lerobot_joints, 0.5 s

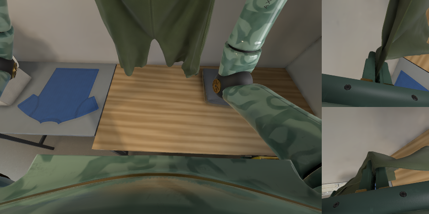R joints 65 -10 -4 110 132 151 167, 554 -98 1363, 76 38 -53, -11 -73 -67, 4. L joints 78 33 -36 112 87 -127 0, 561 196 1362, 83 -9 -56, -56 -3 -83, 4. Torso joints 435. Base. Camera 103 2 1454, 49 1 -87, 2 -100 0
{"right_j1.pos": 64.6, "right_j2.pos": -9.6, "right_j3.pos": -4.5, "right_j4.pos": 109.5, "right_j5.pos": 131.9, "right_j6.pos": 150.8, "right_j7.pos": 167.1, "right_grip.pos": 4, "left_j1.pos": 77.8, "left_j2.pos": 32.6, "left_j3.pos": -35.8, "left_j4.pos": 112.0, "left_j5.pos": 87.2, "left_j6.pos": -126.6, "left_j7.pos": 0.5, "left_grip.pos": 3, "t1.pos": 434.7, "forward.pos": 0.0, "left.pos": 0.0, "turn_left.pos": 0.0}

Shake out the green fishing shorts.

{"right_j1.pos": 56.0, "right_j2.pos": -15.5, "right_j3.pos": 0.3, "right_j4.pos": 110.0, "right_j5.pos": 134.7, "right_j6.pos": 137.7, "right_j7.pos": 167.0, "right_grip.pos": 6, "left_j1.pos": 71.2, "left_j2.pos": 35.0, "left_j3.pos": -39.0, "left_j4.pos": 112.5, "left_j5.pos": 76.5, "left_j6.pos": -114.7, "left_j7.pos": -5.5, "left_grip.pos": 5, "t1.pos": 434.4, "forward.pos": 0.0, "left.pos": 0.0, "turn_left.pos": 0.0}
